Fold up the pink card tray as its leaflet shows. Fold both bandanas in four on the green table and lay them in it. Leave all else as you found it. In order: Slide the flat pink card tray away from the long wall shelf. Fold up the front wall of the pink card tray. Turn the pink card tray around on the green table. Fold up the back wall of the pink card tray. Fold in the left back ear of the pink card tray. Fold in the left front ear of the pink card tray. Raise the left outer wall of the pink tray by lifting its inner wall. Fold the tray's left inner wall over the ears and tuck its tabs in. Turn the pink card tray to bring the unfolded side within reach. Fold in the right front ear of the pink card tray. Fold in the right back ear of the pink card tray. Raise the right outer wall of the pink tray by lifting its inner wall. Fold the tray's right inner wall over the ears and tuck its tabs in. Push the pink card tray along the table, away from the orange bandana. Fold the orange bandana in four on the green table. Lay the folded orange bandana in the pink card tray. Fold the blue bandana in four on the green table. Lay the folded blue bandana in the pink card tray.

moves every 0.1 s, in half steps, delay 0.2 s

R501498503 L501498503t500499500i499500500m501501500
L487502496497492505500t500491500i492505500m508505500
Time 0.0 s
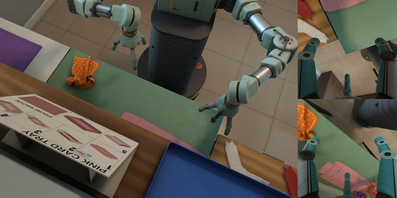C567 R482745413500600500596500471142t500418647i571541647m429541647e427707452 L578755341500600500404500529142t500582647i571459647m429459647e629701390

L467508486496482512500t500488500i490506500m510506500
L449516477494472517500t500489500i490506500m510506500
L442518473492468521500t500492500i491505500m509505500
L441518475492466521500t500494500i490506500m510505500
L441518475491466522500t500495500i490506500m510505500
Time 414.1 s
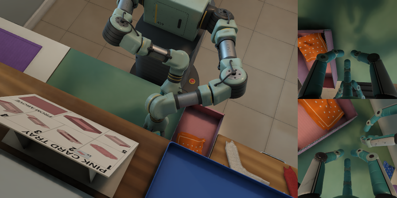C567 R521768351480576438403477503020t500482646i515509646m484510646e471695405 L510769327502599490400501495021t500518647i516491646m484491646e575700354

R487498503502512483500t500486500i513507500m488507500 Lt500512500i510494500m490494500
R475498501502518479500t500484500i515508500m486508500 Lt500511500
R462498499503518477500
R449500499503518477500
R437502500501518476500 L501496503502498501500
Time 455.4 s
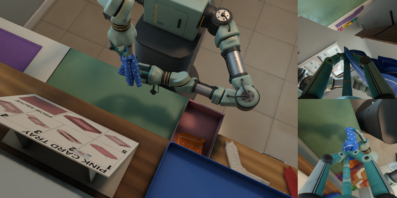C567 R477697382500600500599500513000t500492647i507505647m494501647e444661439 L481755394404508527473500404000t500506648i503493648m493495648e601735353

hold
Le503518504
Le506528505
Le507538508
Le505532507
Le505532507
Le505530507
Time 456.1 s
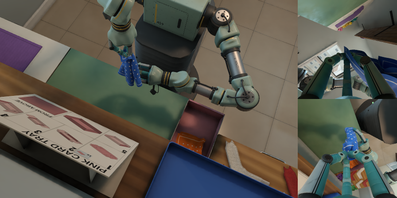C567 R477697382500600500599500513000t500492647i507505647m494501647e444661439 L481755394404508527473500404000t500506648i503493648m493495648e602739353

Le505530507
Le503528508
Le503528508
Le503528508
Le503528508
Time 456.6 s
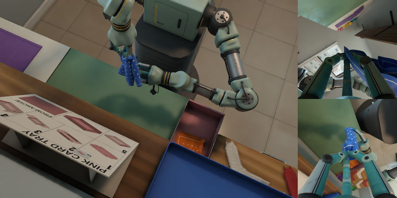C567 R477697382500600500599500513000t500492647i507505647m494501647e444661439 L481755394404508527473500404000t500506648i503493648m493495648e604745355

Le502530510
Le502530510
Le501532512
Le501534512
Le500538513
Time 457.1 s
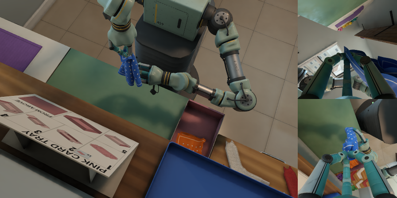C567 R477697382500600500599500513000t500492647i507505647m494501647e444661439 L481755394404508527473500404000t500506648i503493648m493495648e605752357

Le498544517
Le497546519
R495498506496498498500 L507494499491500496500
R488500510496496496500 L514492494478502491500
R483502512492494494500 L521488488469504487500e517424475
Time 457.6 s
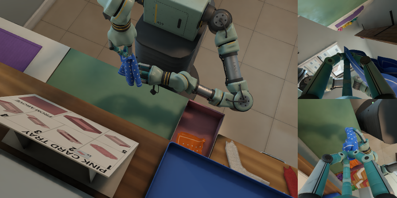C567 R477697382500600500599500513000t500492647i507505647m494501647e444661439 L481755394404508527473500404000t500506648i503493648m493495648e605762361

R480504513492494494500 L524488488465506485500e517412475
R479504514490494493500 L528486485464506482500e520410479
R479506514490492493500 L530484486465506485500e520408483
R478506513490492493500 L530484484465506485500e521414488
R475508514488492492500 L531484482465506485500
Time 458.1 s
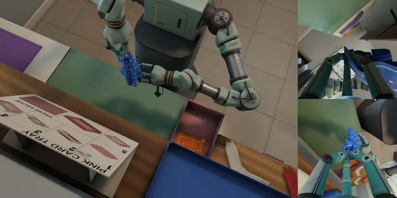C567 R474698383504600495598497517000t500492647i507505647m494501647e436664442 L486754391406524526469482407000t500506648i503493648m493495648e608748357

R475508514488490492500 L530480481466506483500
R475512514488490492500 L530478481466506483500
R476512512487490491500 L530476481463506484500
R476512512487490491500 L530476479463506484500
R476514512487488489500 L530476479465506485500
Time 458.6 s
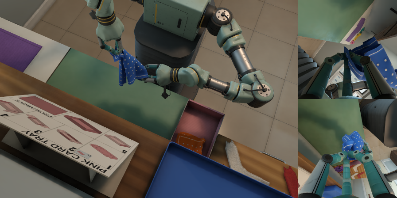C567 R469700385511599487597493525000t500492647i507505647m494501647e426669447 L494751386412542522462462416000t500506648i503493648m493495648e613730356

R476516512487488489500 L529474479465506485500
R477518511486488488500 L528472476465506485500
R477518511483488489500 L526470475465504485500
R477522511483488489500 L526466475465504485500
R475524510485488490500 L527464473465506485500
